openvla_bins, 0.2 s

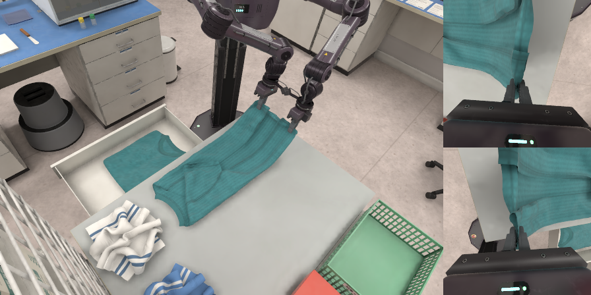R 179 -190 1306, -20 69 69, -70 39 -60, 6. L 305 -80 1232, -20 69 69, 70 -39 60, 8. Base. Camera 1816, 7 -61 -79

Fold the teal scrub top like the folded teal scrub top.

119 125 109 130 131 126 16 118 125 108 132 131 126 14 128 128 128
